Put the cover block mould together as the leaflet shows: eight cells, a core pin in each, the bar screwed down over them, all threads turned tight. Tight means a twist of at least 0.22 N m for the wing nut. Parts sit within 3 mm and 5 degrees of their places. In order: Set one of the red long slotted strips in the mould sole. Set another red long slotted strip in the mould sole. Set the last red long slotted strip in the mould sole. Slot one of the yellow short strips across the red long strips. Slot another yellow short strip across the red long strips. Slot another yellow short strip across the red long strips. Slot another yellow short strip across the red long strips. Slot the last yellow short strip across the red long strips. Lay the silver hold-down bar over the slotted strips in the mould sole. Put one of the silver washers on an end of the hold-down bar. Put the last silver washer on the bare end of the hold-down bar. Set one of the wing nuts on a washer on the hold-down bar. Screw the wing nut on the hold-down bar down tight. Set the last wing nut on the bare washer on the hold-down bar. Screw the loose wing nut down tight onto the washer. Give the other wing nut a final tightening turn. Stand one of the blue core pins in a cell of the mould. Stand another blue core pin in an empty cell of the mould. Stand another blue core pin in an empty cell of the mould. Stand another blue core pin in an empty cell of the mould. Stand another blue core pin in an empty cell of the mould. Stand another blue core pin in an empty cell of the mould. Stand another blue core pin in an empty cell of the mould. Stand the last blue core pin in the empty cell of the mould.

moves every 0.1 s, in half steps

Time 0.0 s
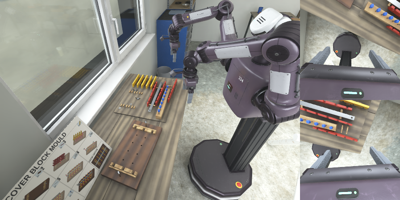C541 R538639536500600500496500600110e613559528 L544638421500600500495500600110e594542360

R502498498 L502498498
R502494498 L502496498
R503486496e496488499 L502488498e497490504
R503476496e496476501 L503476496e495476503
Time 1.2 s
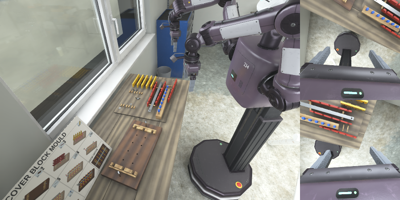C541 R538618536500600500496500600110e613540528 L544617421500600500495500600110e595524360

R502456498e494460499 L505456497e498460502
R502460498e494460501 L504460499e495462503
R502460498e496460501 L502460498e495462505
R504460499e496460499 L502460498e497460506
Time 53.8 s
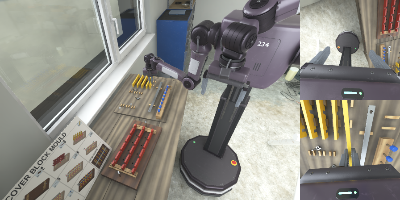C541 R492683515500600501599500486008e559639457 L558591360500600500420500560110e636495360

R484494394498476500500
R484496396498476502500
R484496396500476502500
R482496396500476500500
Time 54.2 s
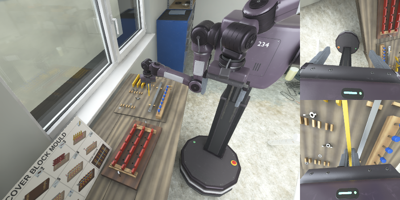C541 R488682492500600501600500505008e567639450 L558591360500600500420500560110e636495360

R484496396498476500500
R484494396498476500500
R484494396500476500500
R484494396500476500500
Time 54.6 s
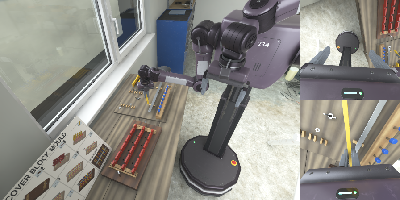C541 R484681469500600501597500523008e571639450 L558591360500600500420500560110e636495360

R484496396498476502500
R484494396498476502500
R482494396498476500500
R482494396500476500500
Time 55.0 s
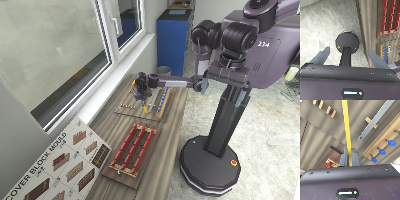C541 R480681445500600500591500541008e570639452 L558591360500600500420500560110e636495360

R484494394500476500500
R484494396498476500500
R484494398498476500500
R484494396500476502500
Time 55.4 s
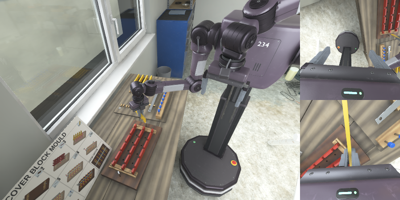C541 R476680422501600500582499557008e562639451 L558591360500600500420500560110e636495360

R484494394500476502500
R484494396498476500500
R482494396498476500500
R484494396498476502500
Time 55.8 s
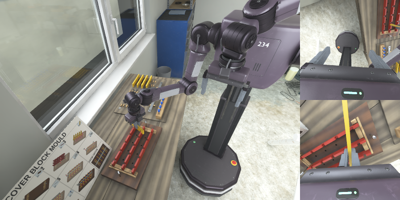C541 R471679399500600500570500571008e551638444 L558591360500600500420500560110e637495360

R484492396500476502500
R484492394500476500500
R484492396498476500500
R484494396498476502500
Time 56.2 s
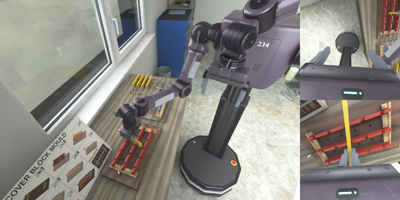C541 R467678375500600500556499583008e540633433 L558591360500600500420500560110e637495360

R484496396500476502500
R485498401500476502500
R487508413498480500500
R491520428498484500500
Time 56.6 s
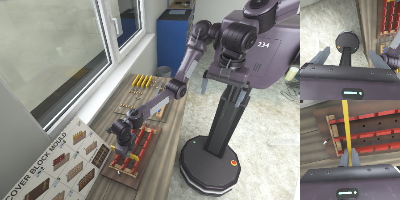C541 R464680354500600501541499591008e529623419 L558591360500600500420500560110e637495360

R495526455498488502500
R499526480
R503520494
R504510499
